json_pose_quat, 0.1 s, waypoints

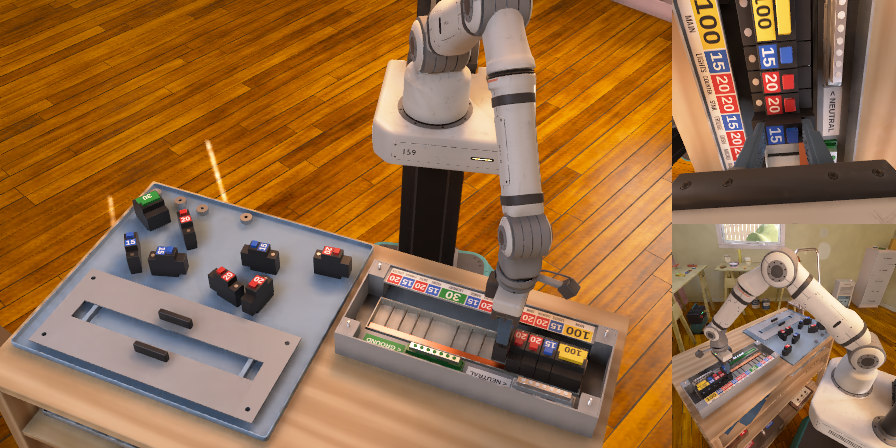R 608 181 895, 0 0 -100, 98 -22 1, 39. Base. Camera 1563 72 2003, -72 -14 -68, -18 98 -2
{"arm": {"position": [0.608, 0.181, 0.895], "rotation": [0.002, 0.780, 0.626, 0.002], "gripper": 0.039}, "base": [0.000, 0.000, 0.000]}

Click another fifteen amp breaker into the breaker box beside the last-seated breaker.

{"arm": {"position": [0.608, 0.181, 0.887], "rotation": [0.000, 0.783, 0.622, -0.003], "gripper": 0.000}, "base": [-0.001, 0.000, 0.000]}
